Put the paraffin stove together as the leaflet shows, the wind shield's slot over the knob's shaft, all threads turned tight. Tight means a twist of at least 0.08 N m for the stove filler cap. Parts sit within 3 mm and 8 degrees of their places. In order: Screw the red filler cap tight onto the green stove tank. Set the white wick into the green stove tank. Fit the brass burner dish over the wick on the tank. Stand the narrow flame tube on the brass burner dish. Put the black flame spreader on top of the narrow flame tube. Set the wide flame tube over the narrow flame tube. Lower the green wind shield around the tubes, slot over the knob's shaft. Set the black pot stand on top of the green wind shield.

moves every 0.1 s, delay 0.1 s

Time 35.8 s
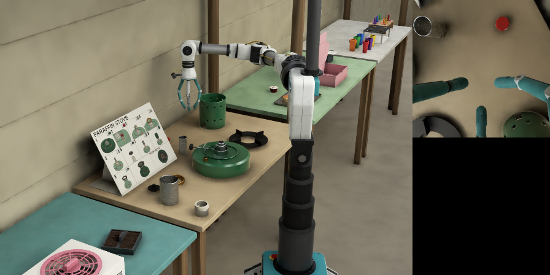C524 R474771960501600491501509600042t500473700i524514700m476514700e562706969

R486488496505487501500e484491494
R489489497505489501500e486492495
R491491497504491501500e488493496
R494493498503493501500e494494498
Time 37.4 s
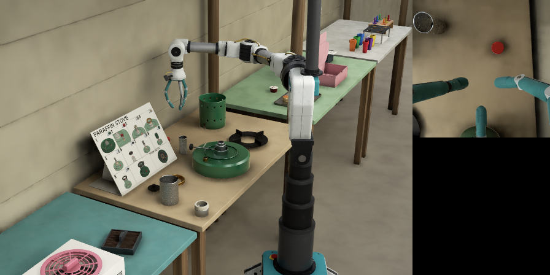C524 R459771959500600499461501592042t500473700i524514700m476514700e550701964

R478542494501476501500
R479543494500475501500
R479543494500476501500
R480542494500476501500
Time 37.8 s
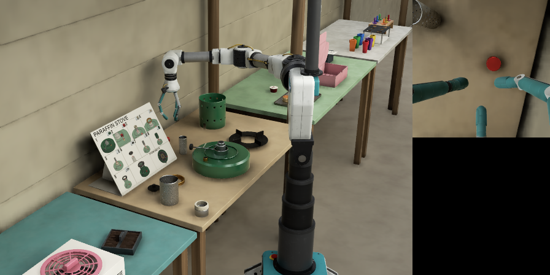C524 R452786957500600500436501577042t500473700i524514700m476514700e542706959

R481539494501478501500
R485536495501480501500
R490529496500485501500
R495522497500490501500
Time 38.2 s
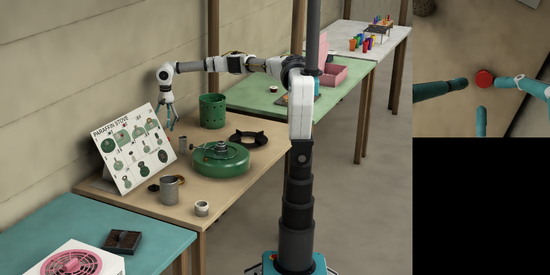C524 R445800955500600500419500559042t500473700i524514700m476514700e535712953

R498512498
hold
R501500499
hold
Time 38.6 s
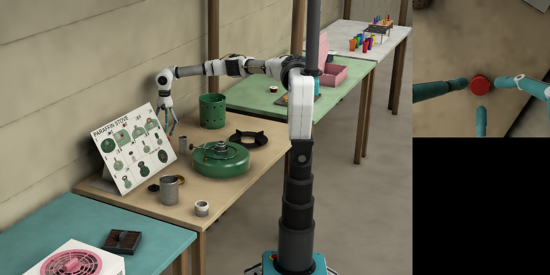C524 R444805955500600500415500553042t500473700i524514700m476514700e533715951

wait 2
R502508500
R503517501t500503500i497498500m503498500
R503523501t500506500i495497500m505497500
R503520500
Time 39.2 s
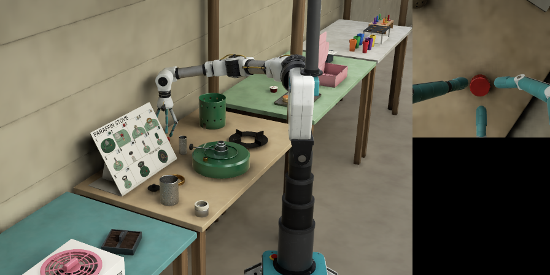C524 R444807956499600500415500553041t500474700i523513700m477514700e533716951

R502512498t500506500i495497500m505497500
Rt500506500i495497500m505497500
Rt500501500i499499500m501499500
Rt500504499i494497498m506496498
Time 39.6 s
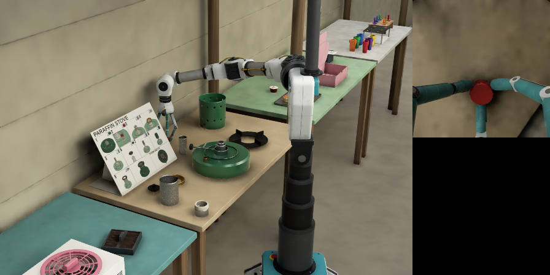C524 R444812956499600500416500554029t500480700i518511700m481511700e532719950

Rt500508497i489494496m512493496
Rt500512496i485491494m516491494
R501493499500499500500
R501483499500498500500
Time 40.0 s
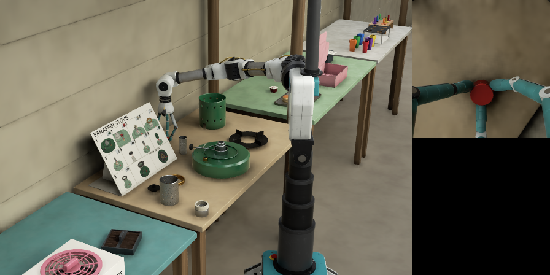C524 R444813956499600500416500554027t500482699i517510699m482510700e532719950

R503468496500496500500t500510497i486492495
R506453491500493500500m515492495
R510444483500490500500
R515443474500488500500
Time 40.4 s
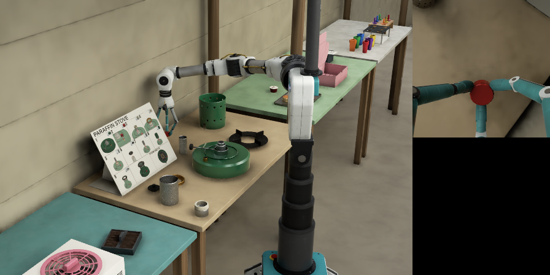C524 R445802954499600500413500549026t500482699i517510699m482510700e534715952

R521448464500488500500
R526456455500488499500
R529465449500488499500
R531473445500487499500
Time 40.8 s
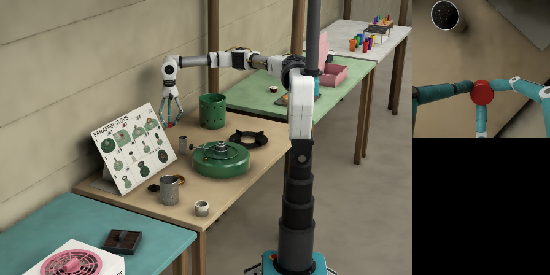C524 R452786942499600500407499536026t500482699i517510699m482510700e540708958

R532479443500487499500i485493495
R533484441499487499500e507494505
R534489440499488499500
R534493440499488499500
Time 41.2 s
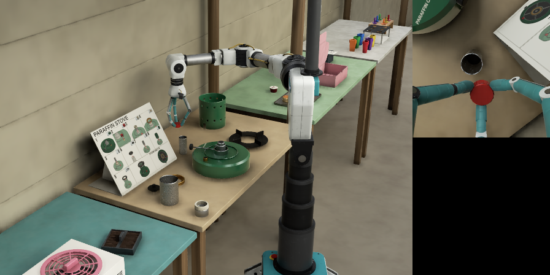C524 R462779923499600500402499521026t500482699i517510699m482510700e544706960

R534496439500488499500
R534499439500488500500
R534501439499488500500
R534503440499487500500
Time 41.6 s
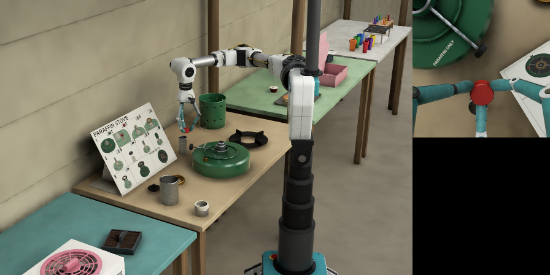C524 R473778903499600501400499508026t500482699i517510699m482510700e543705960

R533505440499487499500
R533508440500487499500
R532510441500488499500
R532511444500489500500
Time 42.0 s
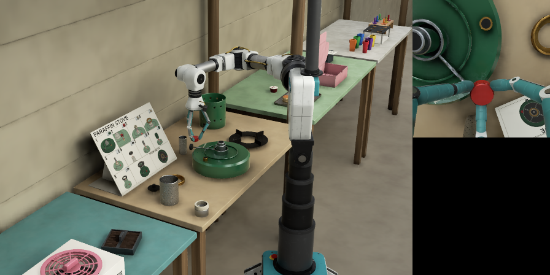C524 R484781883499600500400499493026t500482699i517510699m482510700e537708956

R528511451499490500500e481506483
R524511460499491500500m516493494e485508485
R517512471499493500500e490508489
R511513481e494508492
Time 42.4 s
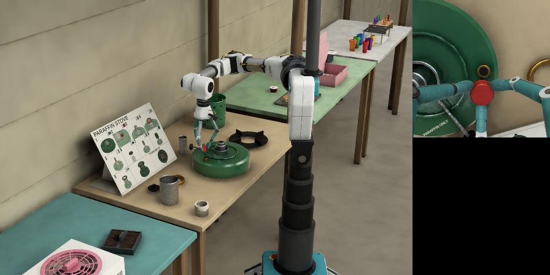C524 R493785867499600500402499481026t500482699i517510699m482511700e529710949

R507511489500497500500
hold
hold
hold
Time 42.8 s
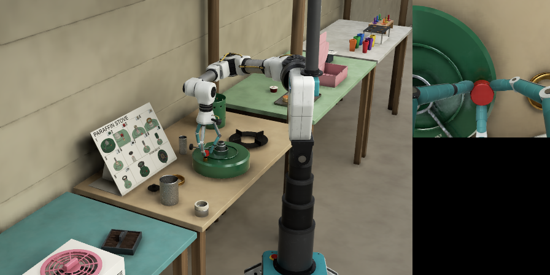C524 R495788864499600500403499478026t500482699i517510699m482511699e527713947

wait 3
R500500499
hold
hold
R500499499t500509497i485494495
hold
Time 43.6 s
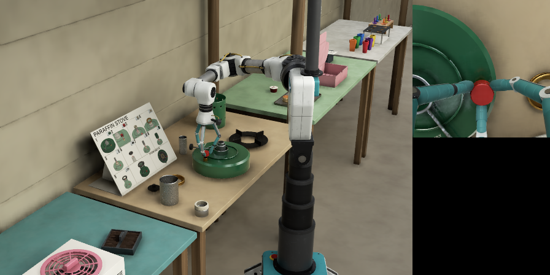C524 R495789864499600500403499478026t500482699i517510699m482511699e527713947

hold
R502503499
R502507499500500499500
R502509499
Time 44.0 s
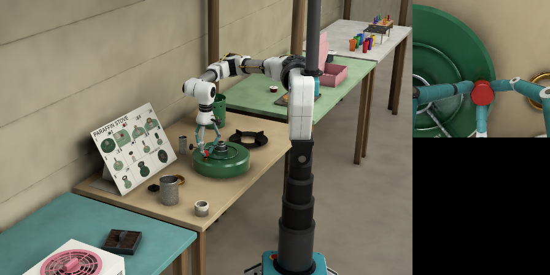C524 R494789864499600499403499478026t500482699i517511699m482511699e527713947

R501509499
R501508499
R502507499
hold
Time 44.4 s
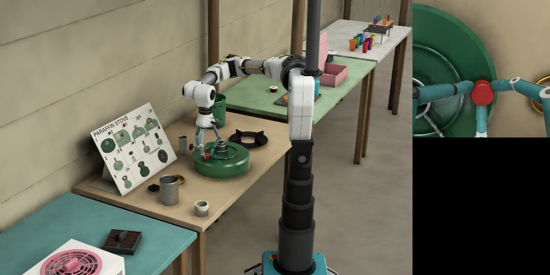C524 R495792864500600499403500478026t500482699i517511699m482511699e527714946

R501502499
hold
hold
hold
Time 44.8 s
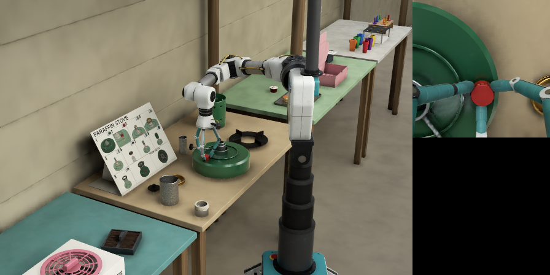C524 R495794864500600499403500478026t500482699i516511699m481511699e527715946

R501498499500522500500
R501499499500544500500t500508498i486493495m517494495
R501499499501561500500
R501499499501566500500
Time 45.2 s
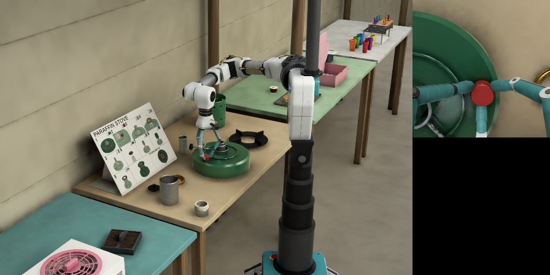C524 R495794864500600499400500497026t500482699i517511699m482511699e528716946

R501499499500567500500i484494495m517491494
R501499499500568500500
R501499499500568500500m515491495
R502499499500568500500
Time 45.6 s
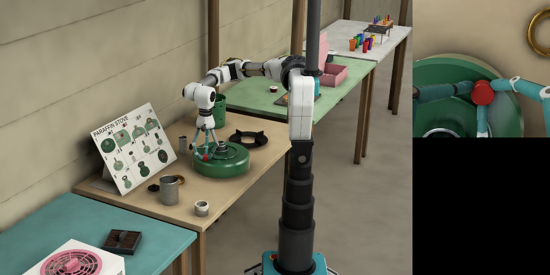C524 R495794864500600499426500568027t500482699i518510699m483512699e528719946

R502499499500568500500
R502499500500567500500e504506501
R502499500500567500500t500508498i483495495m515491494
R502499499501567500500
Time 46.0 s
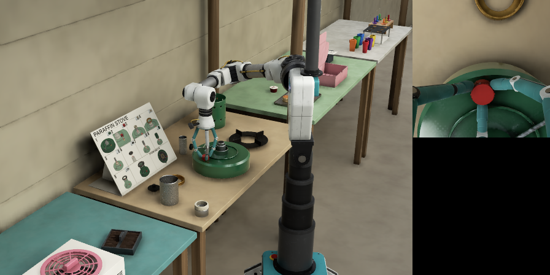C524 R494794864500600499496501600026t500482699i519510699m484511699e529722946

R503499499500568500500
R503499499500568499500
R503499499500568499500
R503499499500568499500i482496495
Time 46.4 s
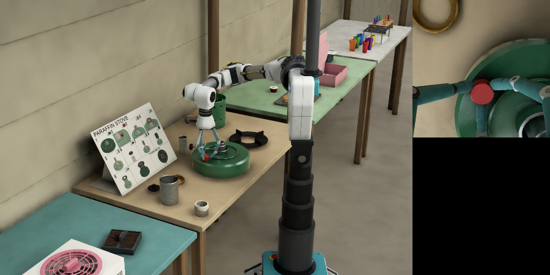C524 R494794864499600500568501574027t500481699i518510699m484510699e530725946

R503499499500567500500
R503499499500567500500e504508500
R503498498500567500500
R503498498500568499500m514493495
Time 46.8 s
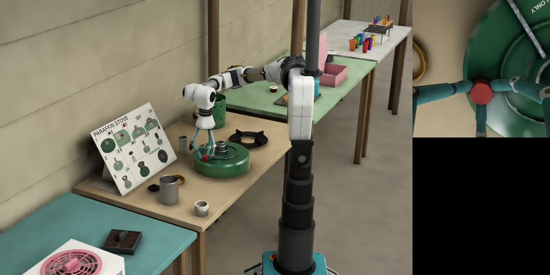C524 R494794864500600500600501504026t500480700i517510699m483509699e531728945

R503499498500568499500
R503499498500568500500
R502499498500567500500t500511497i485494495m515494495
R502498498500567500500
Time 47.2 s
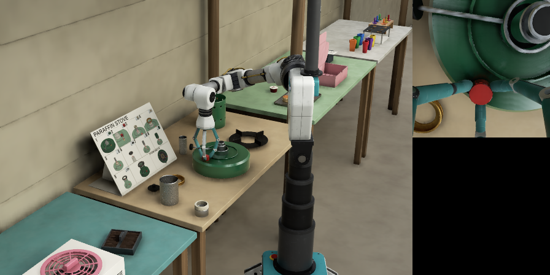C524 R494794864500600500573500432027t500480700i516511699m482509699e532732944

R502499498500567500500
R502499498500564500500t500508498i490495497m512496497
R502498498500542500500t500503499i496498499m504498499
R502498498500514500500t500499500i501500500m499500500
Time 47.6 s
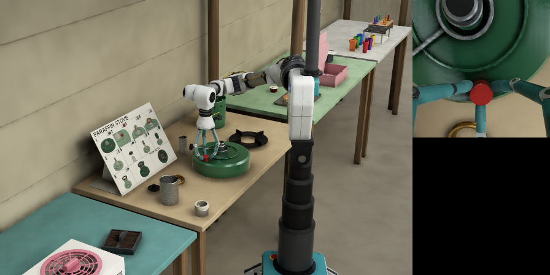C524 R495794864500600500505500400027t500480700i516511699m482510699e533736943

R501498498500480500500t500498500i501501500e500492505
R501499498500455500500t500498500i502501500m499501500
R501499499500440500500t500498500i502501500m499501500
R501499499500434500500t500497500i503502500m498502500
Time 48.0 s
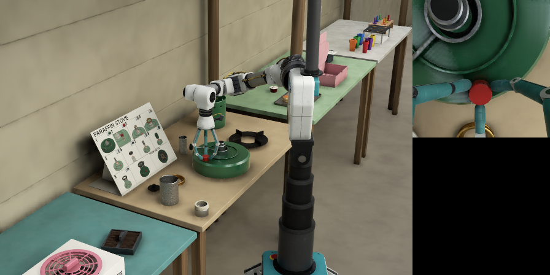C524 R495794864500600500510500400031t500478700i517512699m480510700e533735943

R501499499500432500500t500497500
R501499499500432500500i502501500
R501499499500432500500i502500500
R501499499500432500500
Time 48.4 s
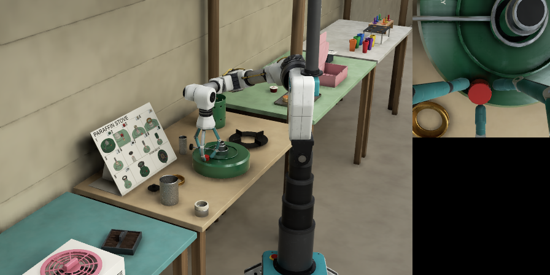C524 R495794864500600500577500436037t500474700i520513699m478512700e532731944

R500498499500432500500m500501500
R501499499500432500500t500501500
R501498499500433500500
R501499499500433500500
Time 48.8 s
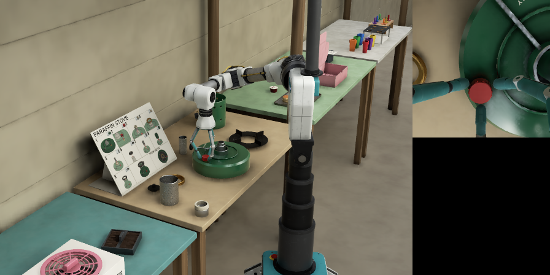C524 R495794864500600500600500509038t500474700i522513699m478512700e530728945

R501499499500432500500
R501499499500432500500
R501499499500432500500e499487505
R501499499500432500500
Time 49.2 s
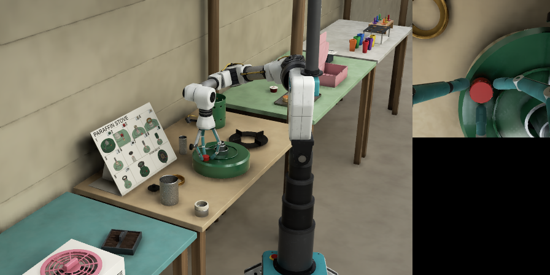C524 R495794864500600500564500577038t500475700i522513699m478513700e530725945

R501499499500432500500
R501499499500432500500
R501499499500433500500
R501498499500433500500
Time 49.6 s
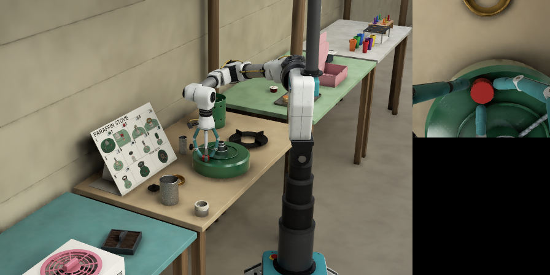C524 R495794864500600500490500600038t500475700i522513699m478513700e529721946

R501499499500432500500
R501499499500432500500
R500499499500432500500
R501499499500432500500
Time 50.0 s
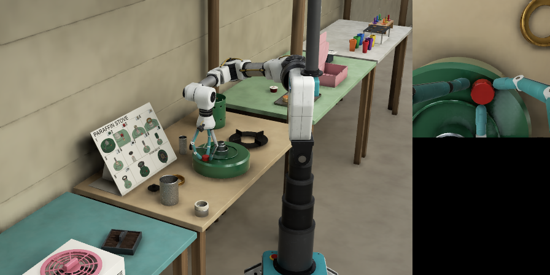C524 R495794864500600500423500564038t500475700i522513699m478513700e528718946

R500499499500432500500
R501499499500432500500t500503500i498498500m503498500
R501499499500432500500t500506500i496497500m505497500
R501499499500436500500e500490502
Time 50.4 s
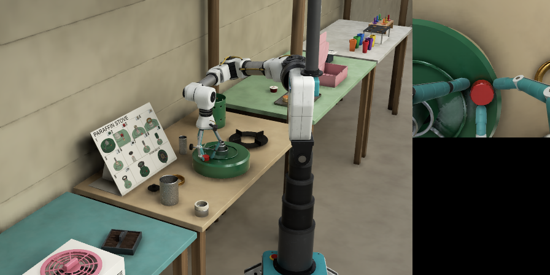C524 R495794864500600500401500490037t500476700i521513699m478512700e528716946

R501499498501454500500t500506500i496498500m501500500
Rt500506500i496497500
R501499498t500504499i496498499m507498498
R500499499500498500500t500508497i492495497m513493496
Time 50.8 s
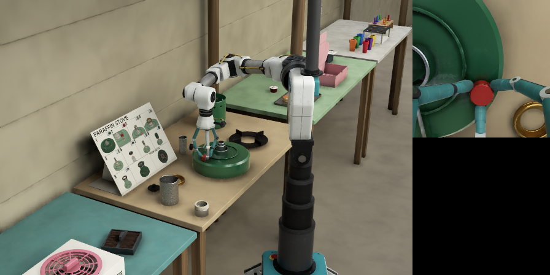C524 R495794864500600500423500437029t500481700i517511700m479511700e527714946

Rt500511495i488492495m517490494
Rt500508497i492495497m512493496
R501498499
hold
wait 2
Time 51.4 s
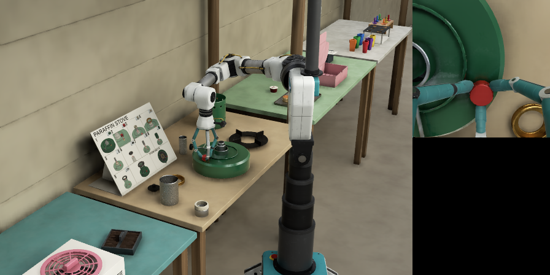C524 R495794864500600500424500435027t500481699i517510699m481510700e527714946

hold
R501497499500522500500m511492497
R501498499500544500500
R502498499500562500500
R502498499500567500500
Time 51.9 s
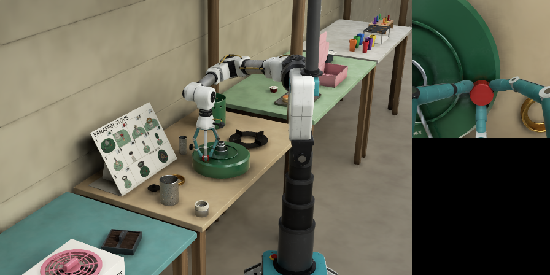C524 R495794864500600500408500460027t500481699i517510699m481511700e527714946

R502498499500569500500t500508498i490495497m510491496
R502498499500569500500t500509497i488494496m512489495
R502498499500569500500t500510497i486494495m513488495
R502498499500569500500t500511497i485493495
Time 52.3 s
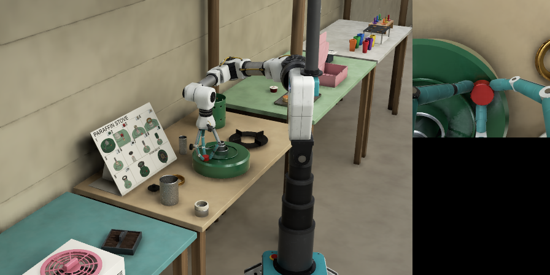C524 R495794864500600500407500537027t500482699i518510699m482510700e528717946

R502498499500569500500e503505501
R502498499500569500500m513489495
R502498499500568500500i485494495
R502498499500568500500
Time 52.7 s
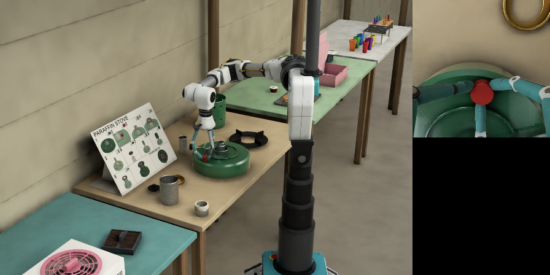C524 R495794864500600500462500592027t500482699i518510699m482509700e528720946

R503498499500569500500
R503498499500569500500
R503498499500569500500
R503498499500568500500
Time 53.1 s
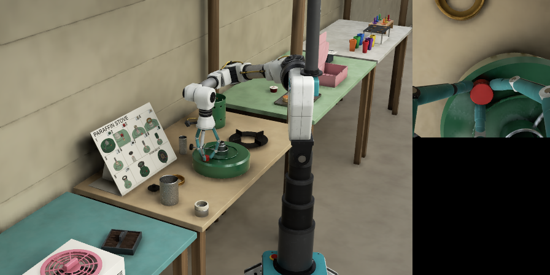C524 R494794864500600500540500592027t500481700i518509699m482509700e529723946

R503498499500569500500
R503498499500569500500e504507501
R502498499500569500500
R502498499500568500500
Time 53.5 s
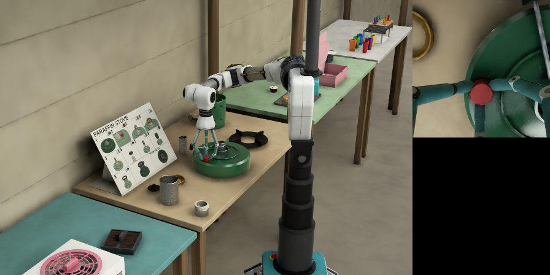C524 R495794864500600500593500536027t500481700i518509699m481508700e530726945

R502498499500568500500
R502498498500569500500
R502498498500569500500
R502498498500569500500m514492495
